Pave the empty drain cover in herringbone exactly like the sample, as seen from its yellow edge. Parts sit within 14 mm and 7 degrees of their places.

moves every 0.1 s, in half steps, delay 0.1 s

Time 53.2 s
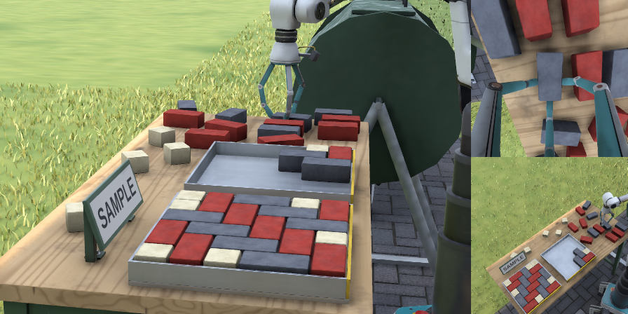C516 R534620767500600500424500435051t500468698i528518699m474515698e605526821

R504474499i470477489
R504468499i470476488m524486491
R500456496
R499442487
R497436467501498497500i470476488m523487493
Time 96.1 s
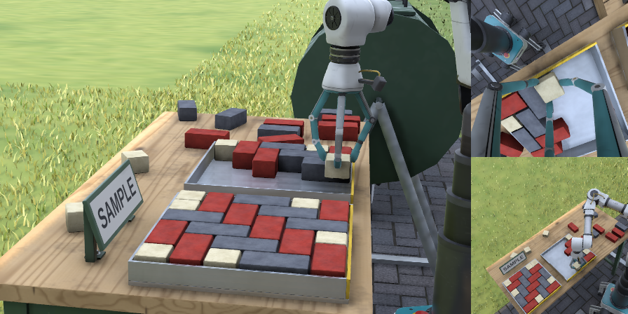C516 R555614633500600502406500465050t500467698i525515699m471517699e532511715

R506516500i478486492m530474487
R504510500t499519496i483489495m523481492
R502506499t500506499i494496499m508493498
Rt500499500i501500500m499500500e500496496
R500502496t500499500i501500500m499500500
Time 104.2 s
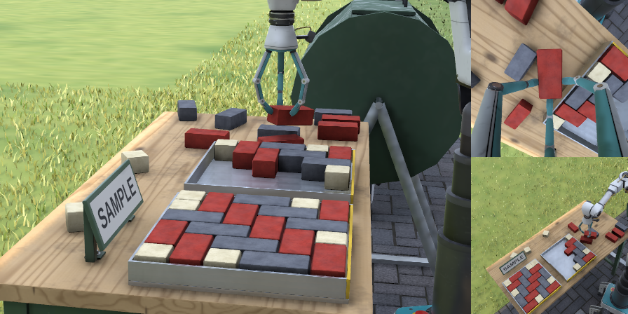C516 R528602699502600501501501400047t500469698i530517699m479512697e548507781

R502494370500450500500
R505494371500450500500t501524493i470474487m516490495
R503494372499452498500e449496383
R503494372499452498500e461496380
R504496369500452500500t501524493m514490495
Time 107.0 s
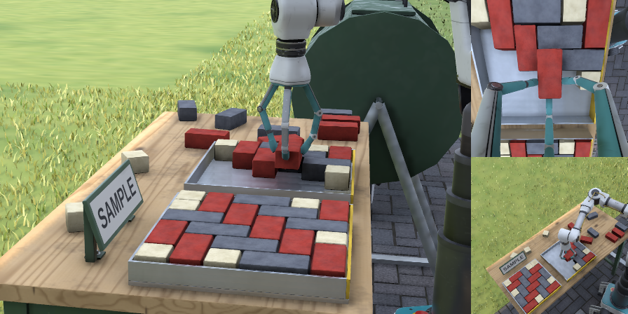C516 R528611636501600506577503436048t500468698i530516699m478512698e531514720

R503536501t501523494
R503526503t501524494e500510494
R504514500t501524493e500508494
R502508499t501518495i476481491m507495498e500502496
R502504499t500506499i492492498m502498499
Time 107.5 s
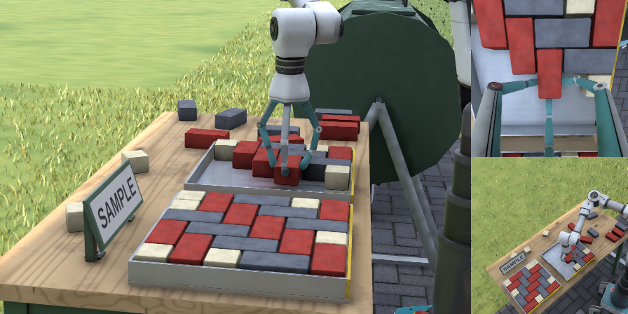C516 R529618636501600506577503436048t500468698i530516699m478512698e531517719

R502502499t500499500i501500500m499500500
R503498497t500499500i502500500m499501500
R501496493t500498500i502500500m499501500
R501496493t500498500i502500500m498501500
Rt500495500i505502500m494504500
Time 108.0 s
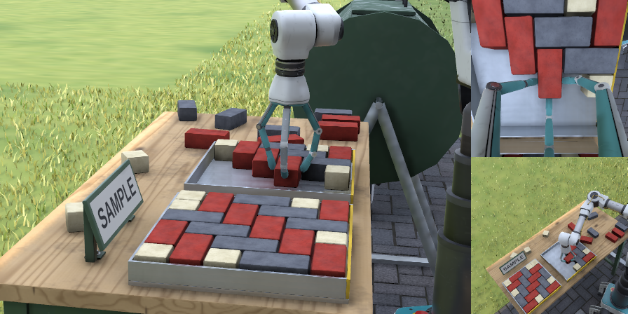C516 R528618636501600506577503436053t500465698i533518699m476513698e531517718

Rt500493501i506503501m489507501
Rt500495501i503503500
Rt500498501i500501500m494504501
Ri498500500
R502492499
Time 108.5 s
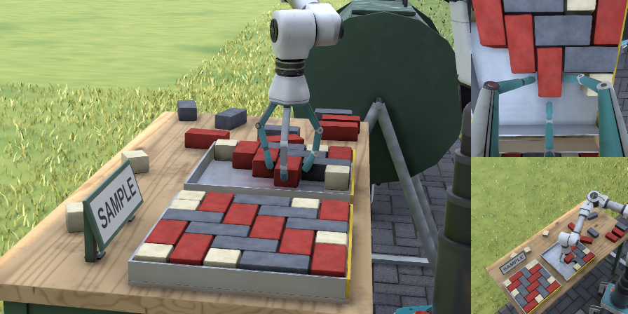C516 R528618635501600506577503436070t500458700i537521699m465520700e531517718

R502484499
R500470504500504500500
R495460515500506500500t500502500i498499500m501500500
R484456536500512500500t500505499i494497499m506497499
R472458560498516501500t500502500i499499500m501500500
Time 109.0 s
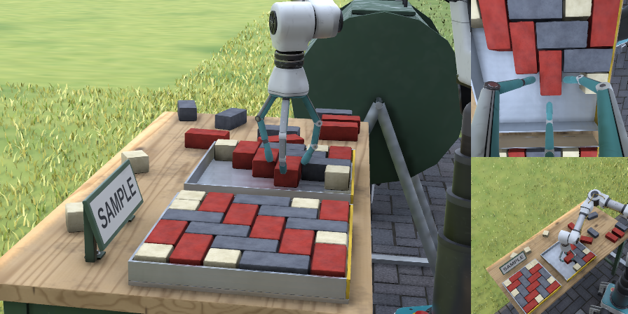C516 R527613638501600506575503434065t500461699i533520699m466519699e531514722

R460466585498520501500e502478592
R454476600498520501500e506482601
R450486608498520501500e509488600
R449492609498522501500e514492600
R449496609498522501500
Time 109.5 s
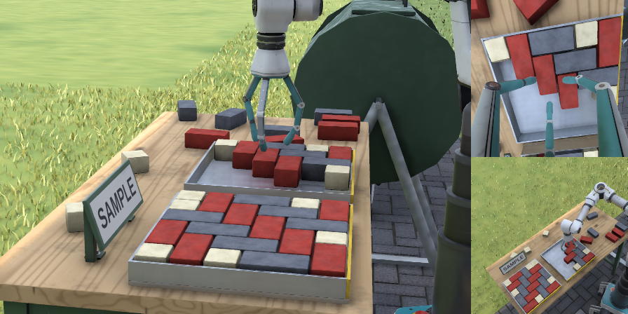C516 R517608658501600504565502424066t500461700i534519699m466520700e533510742

R447498609500522500500
R447498609500520500500
R447498609500520500500
R449498609499522503500e531500584
R449496611499522503500
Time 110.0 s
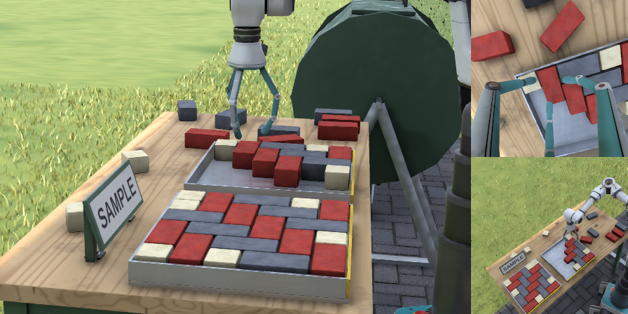C516 R506608682502600502552501414066t500461700i534519699m466520700e538511762

R449496609499522503500
R451500610498522501500
R451502604498522501500
R455504598499520503500
R463510581501518502500
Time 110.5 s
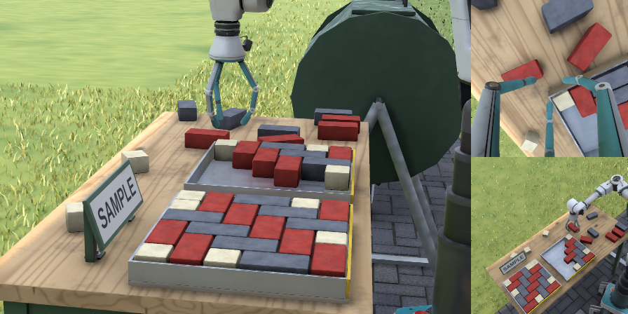C516 R494608704501600500537500407066t500461700i534519699m466520700e545512777

R471516563501516502500e515510526
R481520540501512502500e508506514
R491516521501508502500
R499510507
hold
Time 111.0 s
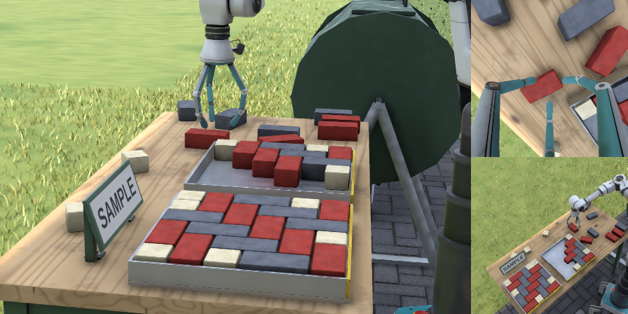C516 R490612714500600500529500404066t500461700i534519699m466520700e547513781

hold
R501500497
hold
hold
hold
R503504497
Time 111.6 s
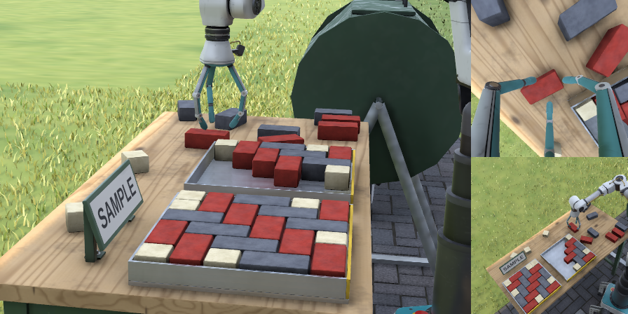C516 R490613714500600500529500404066t500461700i534519699m466520700e547514781

R503514497
R504526499
R504532499
R504530499
R503522497t500503500i498499500m502498500
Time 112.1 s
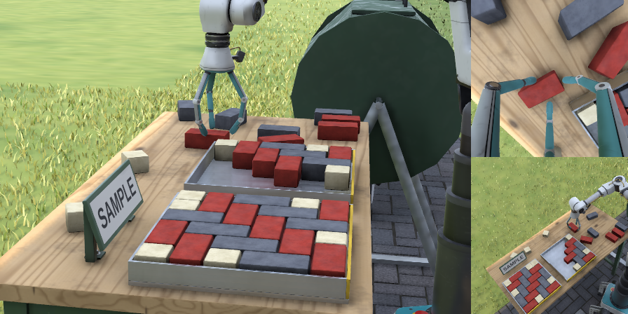C516 R490618714500600500529500404066t500461700i534519699m466520700e547516780

R502514499t500509500i493496500m507496500
R502508499t500512500i490494500m510494500
Rt500502499i497498499m503498499
Rt500511497i487493496m514491496
Rt500521494i475486492m526483491
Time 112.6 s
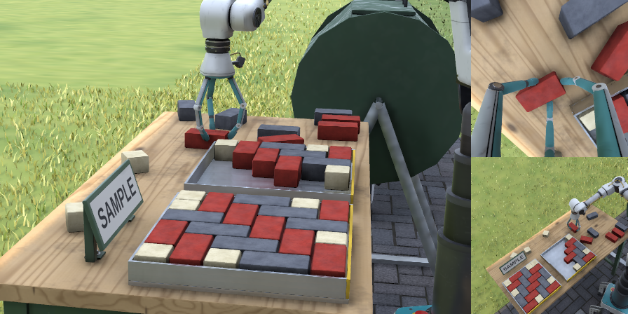C516 R490620714500600500529500404054t500466699i528516699m471518699e546517780

Rt500526493i470483490m531480489
Rt500525493
hold
Ri473483490
Rm530479489
R503494497
R503492497
R503488497
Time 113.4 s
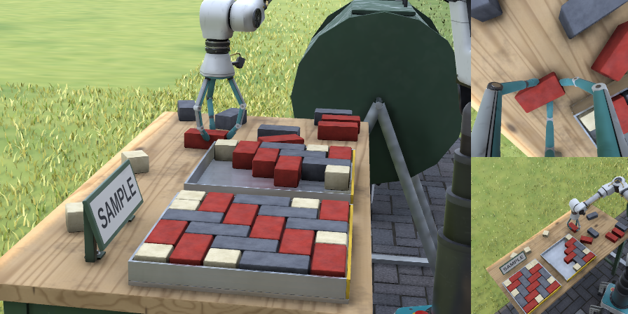C516 R490621714500600500529500404051t500468698i526515698m472517699e546517780

R504482494500504500500
R512470480500514500500
R522458463501524502500i476486492m530477488
R535440437501536502500i480489493m529476488e491472482
R548426414501542502500i483491495m529475488e487462473
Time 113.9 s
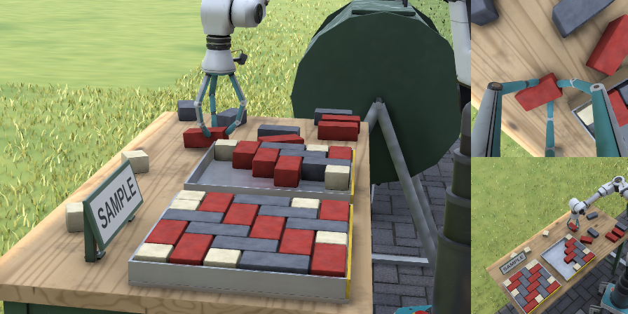C516 R492616710500600500521500402046t500468698i520511697m472518699e546515779

R556422398501546502500e479462457
R562432391501546502500i483491495m529474488e475468448
R563452389501548502500e473476442
R562466389500548500500t500525493i483492495m528473487e472478434
R563480389500548500500
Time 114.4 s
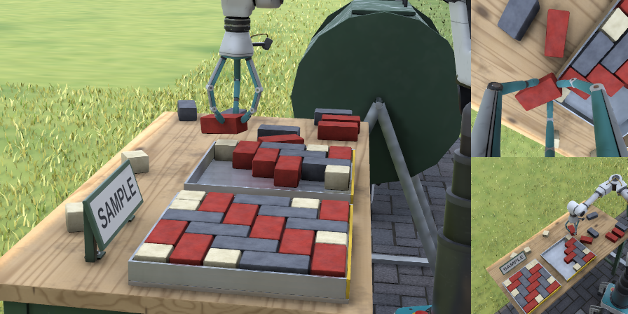C516 R504603689499600501487501401046t500468698i520512697m472517699e541508768

R562488389501548502500i484492495m528472487
R563496389501548502500i485492496m527473488
R561496389501548502500t499524493i486492496e473496412
R561496389500548500500e477496410
R561494389501548502500e481494402
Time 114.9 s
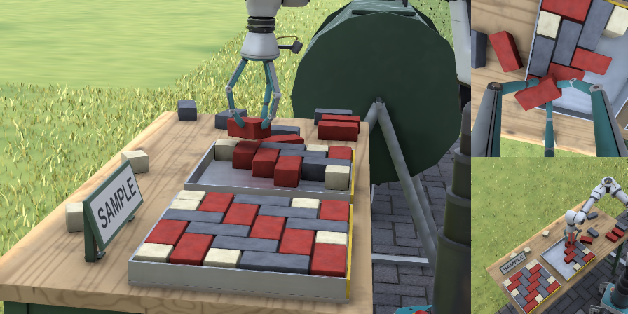C516 R516602665499600502453501412046t500468698i519512697m471516699e534506749

R561494389501548502500i487493497m527473488e485492403
R564496391501546502500e489496397
R563496389500546500500t499524494i488493497m527472488e494496397
R562496391500548500500
R559498395502548499500t499524494i489493497
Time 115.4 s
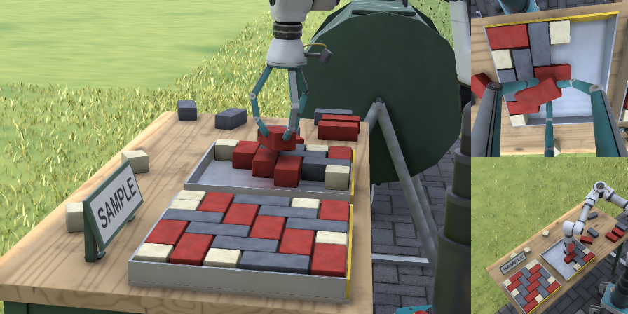C516 R529602642499600502426501433046t500468698i519512697m471516699e532505726

R554498403503548501500
R547504417503544501500t499524493i490494497
R537508436501538502500
R525510460500526500500t499524493i491494497m527471487
R515510477500516500500t499524493i492494498
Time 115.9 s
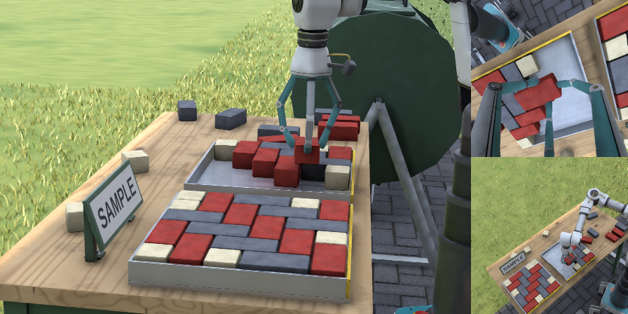C516 R539604624500600504408502460047t500467698i520512697m471516699e534507709

R507506491500508500500
hold
Rt499524493i493495498
Rt499524493
Rt499524493m527472487
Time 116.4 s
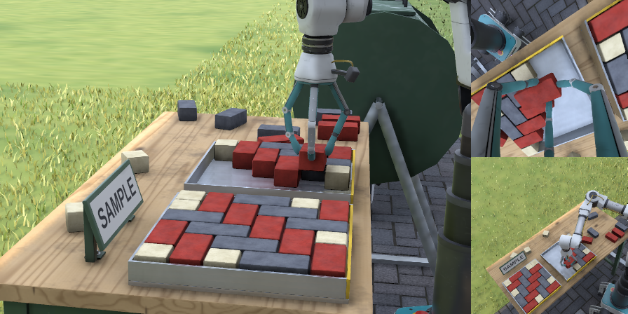C516 R540605622500600503406501465047t500467698i520512697m471516699e534508708

Rt499524493
Rt499524493
R502496499502500499500t499524493
R502498493508500499500t499524494
R499500487512498497500t499524494
R500504483516498498500t499524494
R500512483518498497500t499524494e515508445
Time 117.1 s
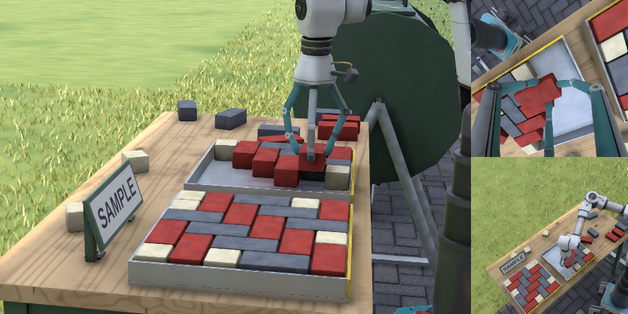C516 R540606621502600508407504464047t500467698i520512697m471516699e535509704

R501524487t499524493e511514457
R501534493t499524494i494495499e506520472
R502542499t499524494e500528489
R503542503t499524494e500524494
R503536503t499524494i493495498
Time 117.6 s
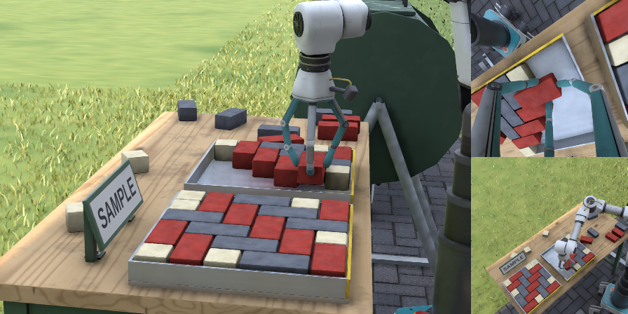C516 R539614620502599514407507464047t500467698i520512698m471516699e536513698

R503526503t499524494
R503516501t499524494
R502508499t499518496i495496499m522481492
R502504499t500506499i498499500m507492498
Rt500499500i501500500m499500500
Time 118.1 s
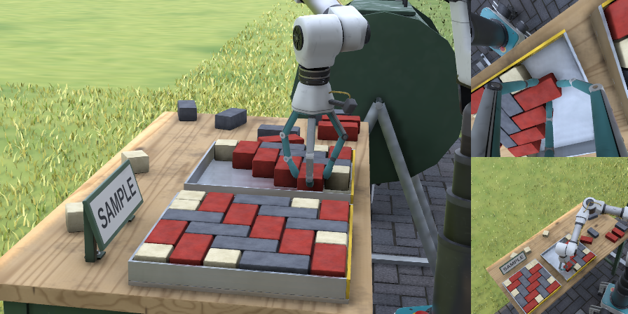C516 R540618621502599513407507464048t500467698i521512698m471517699e536515698

R503498497t500499500i501501500m498500500
R501496493t500499500i502501500m498500500
Rt500499500i502501500m498500500
Rt500495500i507504500m496502500
Rt500492500i512507501m495504500
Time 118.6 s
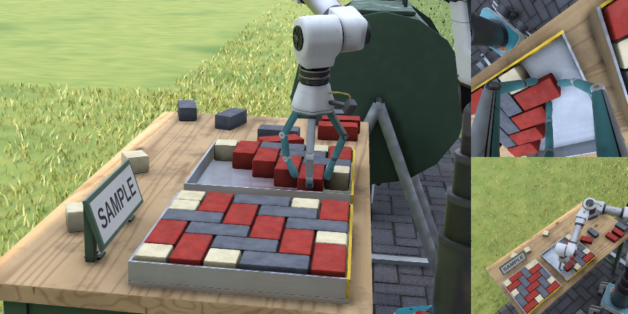C516 R539618620502599514407507464056t500463698i524514698m467518699e536515697

Rt500494501m497503500
Rt500499501i507504501
hold
R502492499
R503484501500498500500
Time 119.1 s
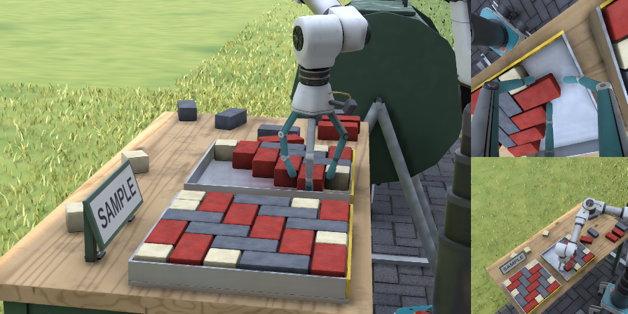C516 R539618620502599514407507464070t500458699i535520699m464521699e536515697

R500470511498492501500
R498460527498484501500t500502500i499500500m502499500
R491456558496474501500t500505499i494497499m506497499
R486458585496466500500t500502500i499500500m502499500e482462595
R483466608496460500500
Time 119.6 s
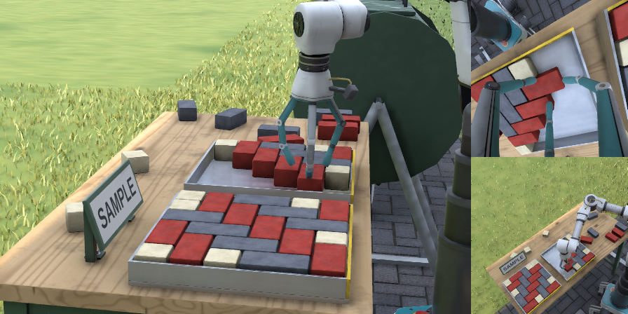C516 R538611628500599512412506452062t500462699i532518699m468519699e534510707

R479476620496458500500i502501501m498501501
R479488627496458500500
R479494627495460498500
R479496627497460497500e508492639
R479496625497460499500e516492633
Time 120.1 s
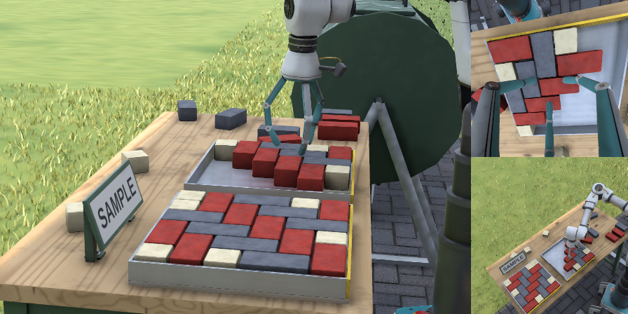C516 R533608654498600507431504428066t500461699i534520700m466520700e532506736

R479498625497458499500e525494634
R479498625497458497500e534502639
R479498625497458497500e542506638
R479498625497460497500e550506631
R479500620497460497500e555508622
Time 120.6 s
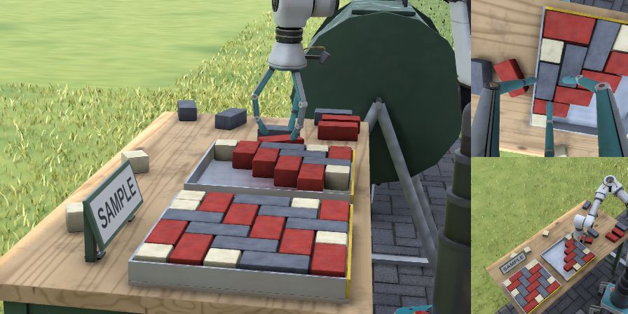C516 R528608681498600503456502410066t500461699i534520700m466520700e540506765

R480504611497460497500e557510611
R485512592497462497500
R488518572497466499500
R492520544499476498500
R497518525502486499500
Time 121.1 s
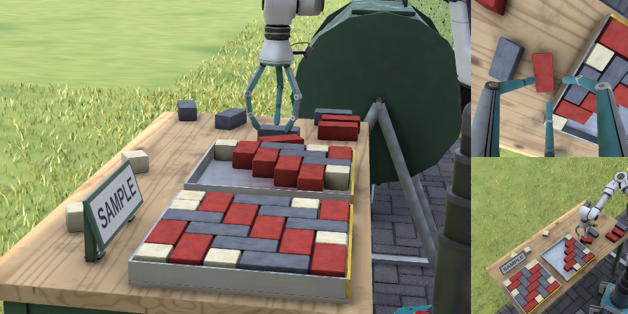C516 R524611700500600500481499402066t500461699i534520700m466520700e550509783

R499512509502494499500
hold
hold
hold
R502506499
R502516499
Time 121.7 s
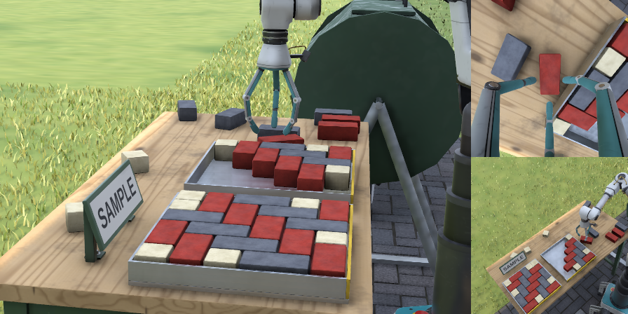C516 R524613701500600500484500401066t500461699i534520700m466520700e550510784

R502528499
R501534497
R503530497
R504524499t500503500i497499500m503498500
R502514499t500508500i493496500m507496500
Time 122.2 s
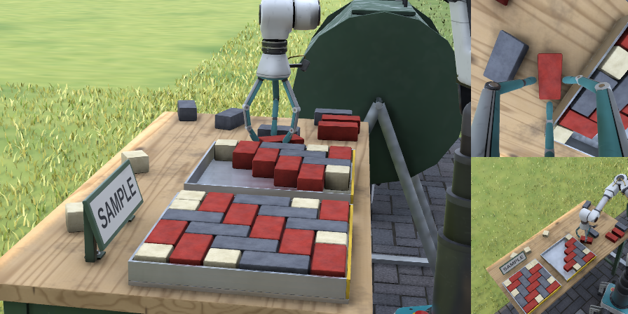C516 R524619701500600500484500401064t500462699i533519700m466519700e549513783

R502508499t500512500i489494500m511494500
Rt500503499i495497499m504497499
Rt500510497i484489495m514492496
R504500499t500520494i472482490m526485491
Rt500524493i468480488m530483489
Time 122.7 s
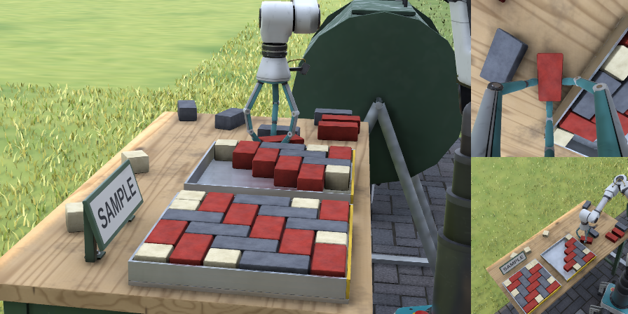C516 R524620701500600500484500401052t500468699i529518699m473516699e548514783

Ri469480488
Ri470479489
hold
R501496497i471478489
R501494497
R501492497
R503488497
R504482499
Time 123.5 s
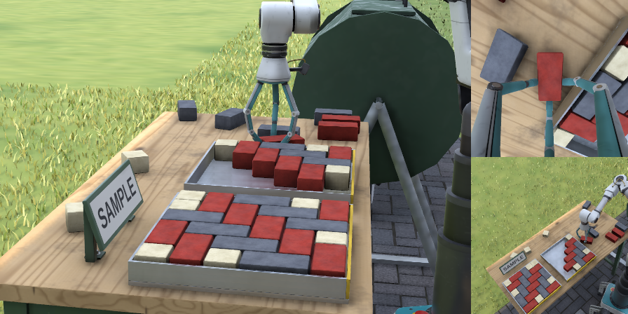C516 R524620701500600500484500401051t500468698i528518699m474515698e549514783

R504474499i470477489m527485491e507482508
R502468499500498500500m525487492
R502456495
R506446489500494500500t500524494i470476488m522488493
R512438470502486499500
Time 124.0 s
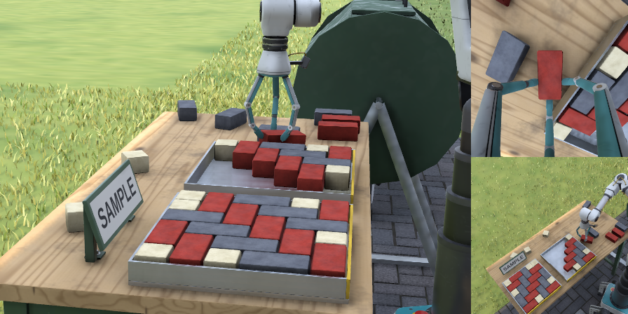C516 R524615701500600500484500401048t500468698i529518699m477513698e549510783

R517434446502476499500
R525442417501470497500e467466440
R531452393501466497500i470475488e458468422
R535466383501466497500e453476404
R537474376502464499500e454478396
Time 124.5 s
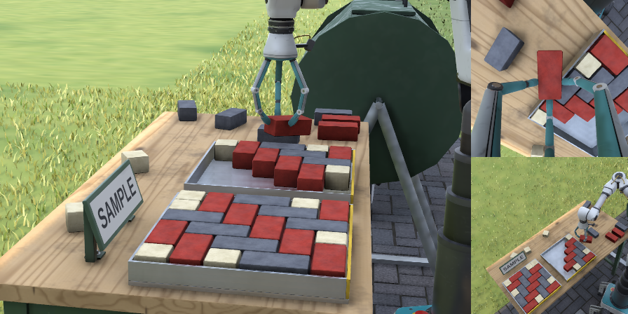C516 R528604687500600500503500400048t500468698i529517699m477513698e543503770

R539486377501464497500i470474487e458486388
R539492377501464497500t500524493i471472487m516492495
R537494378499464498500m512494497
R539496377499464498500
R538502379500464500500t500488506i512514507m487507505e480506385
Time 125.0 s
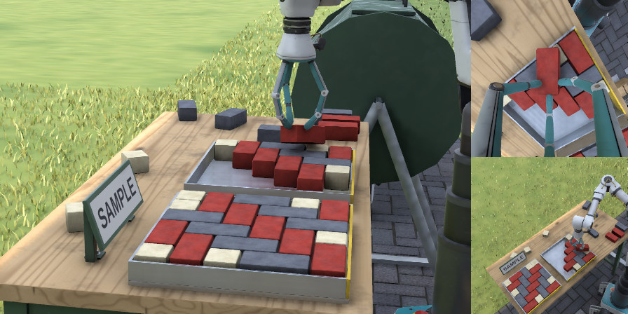C516 R535601661501600502529501404006t500489692i506495690m493505694e534502745

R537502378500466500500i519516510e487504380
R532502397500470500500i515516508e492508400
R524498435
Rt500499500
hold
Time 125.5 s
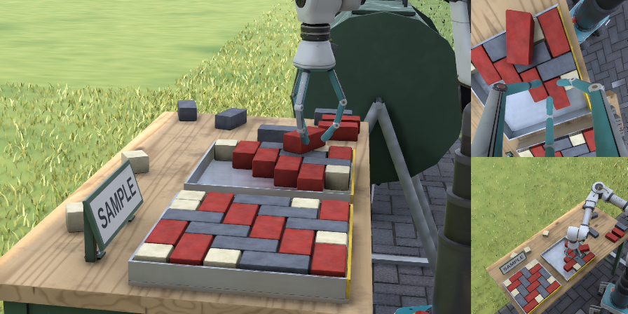C516 R542602640501600502549502413039t500474699i523513700m478513699e533503726

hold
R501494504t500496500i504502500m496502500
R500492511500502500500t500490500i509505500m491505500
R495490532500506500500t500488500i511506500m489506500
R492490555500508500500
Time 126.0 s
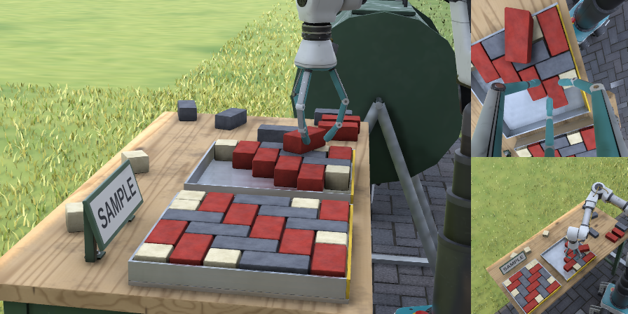C516 R542601641501600502548501412054t500466699i529517700m472517699e533502728

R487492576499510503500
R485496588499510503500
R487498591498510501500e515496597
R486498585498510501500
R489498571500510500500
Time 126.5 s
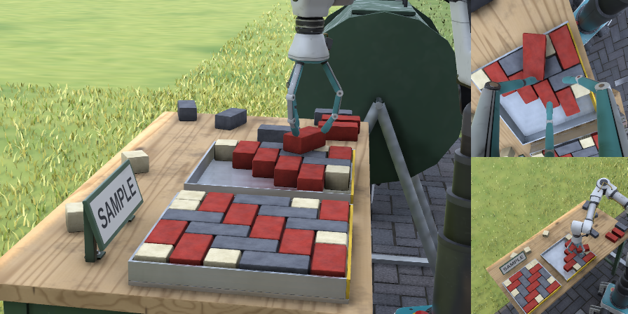C516 R538600658500600500542500409065t500461699i534519700m466520699e535501747

R494498554501508502500
R496498534501506502500
R498498518
R501498508500502500500
hold
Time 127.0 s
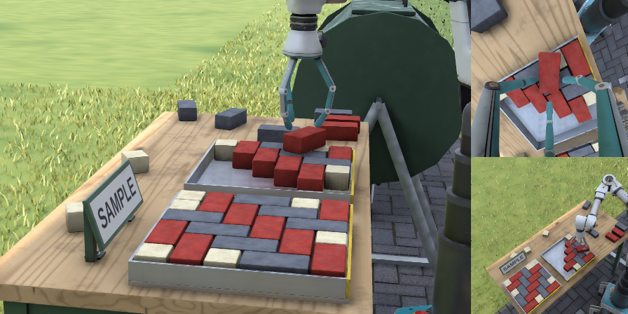C516 R537600667500600500538500407065t500461699i534519700m466520699e537502755

R502498499
hold
hold
hold
R503506497502500499500
R505516496504502499500
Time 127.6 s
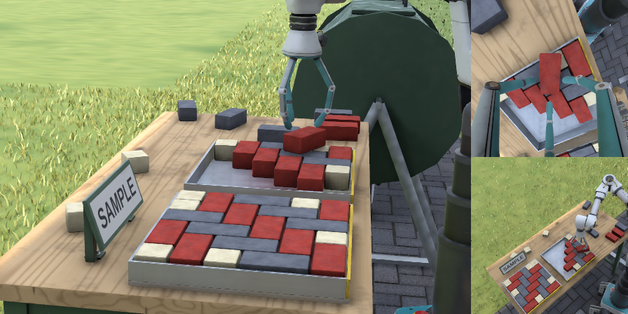C516 R537601668500600500537500407065t500461699i534519700m466520699e537502755

R505528496
R503534497
R504532499
R502526499t500503500i497499500m502499500
R501516497t500508500i493496500m507496500
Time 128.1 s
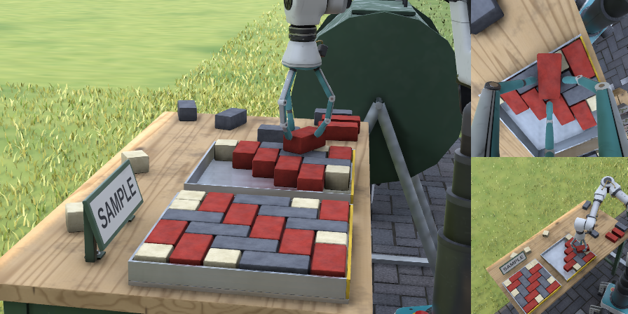C516 R537607667501600501536501407065t500461699i534519700m466520699e536506753

Rt500512500i489494500m510494500
Rt500502500i497498499m502499500
Rt500510497i486491496m511493497
Rt500520494i474483491m523486492
Rt500526492i467479488m530483489
Ri468479488
R504498499m528484490
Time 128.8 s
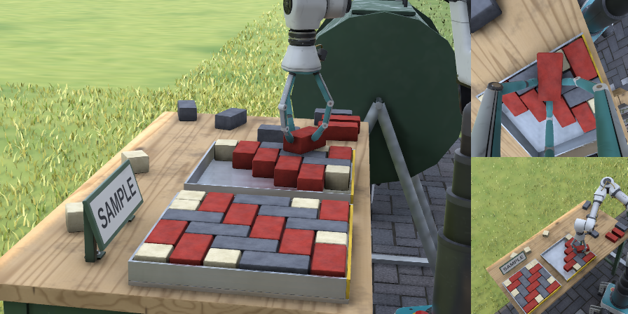C516 R537608667501600501537501407051t500468698i528518699m474516698e535507753

Ri469478488
R506498498
hold
hold
R503498497i470477488
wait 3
R504496499
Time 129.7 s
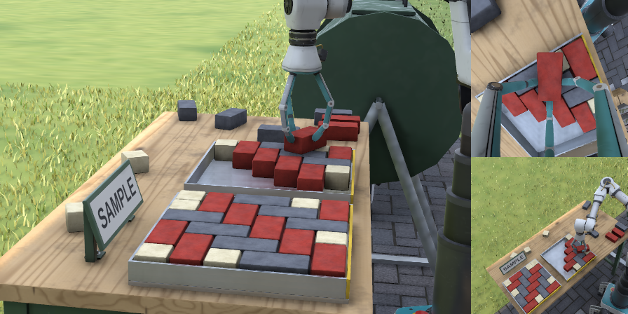C516 R537608667501600501536501407051t500468698i528517699m474515698e535507753

R504494499
R504492499i470477489m527485491
R501488497e501490504
R502482495500498500500e503486497
R506472478500492500500i470476488
R512464459502486499500
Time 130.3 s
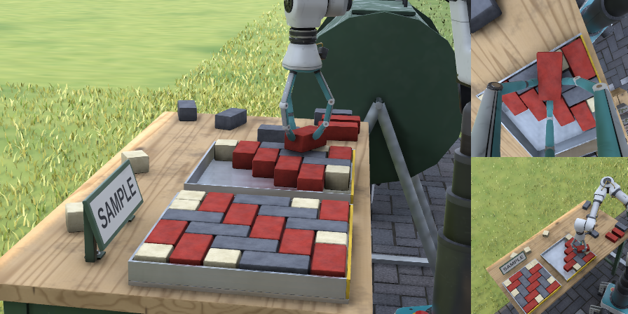C516 R538607666501600501538501407050t500468698i529517699m475515698e535505752

R518464431502480499500
R522468405502478499500
R529480389502476499500e486494389
R530488380502474499500e489500386
R531494378502474499500e495504384
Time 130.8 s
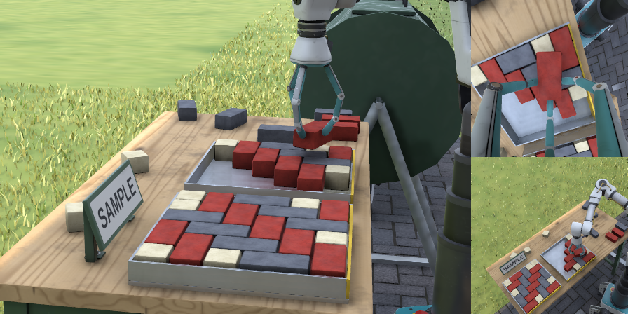C516 R542602648501600503552502415050t500468698i530516699m476515698e533502733

R531494378500474500500e499512384
R531496378500474500500e507510383
R532496380500474500500e512514385
R530498385500474500500e517518390
R529500394500474500500e520518399
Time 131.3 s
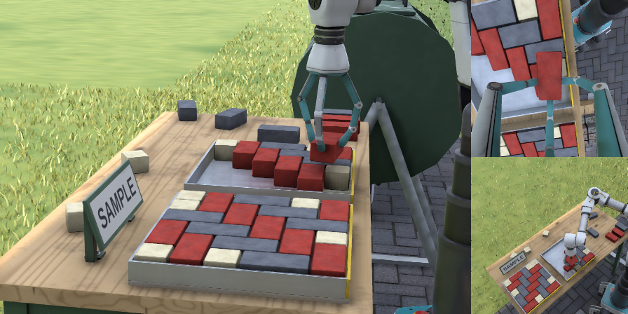C516 R548602622501600503568502426050t500468698i530516699m476515698e534505707

R525506411500476500500i468476487m524484491e521520412
R519506430500478500500e519516430
R515510455500484500500
R507510476500490500500
R503506490
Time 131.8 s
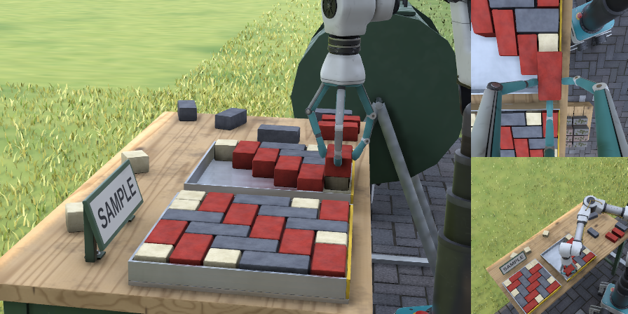C516 R551604608501600504578502437050t500468698i529516699m475515698e538508694

hold
hold
R502496499
R502496499t501525494m524486492
hold
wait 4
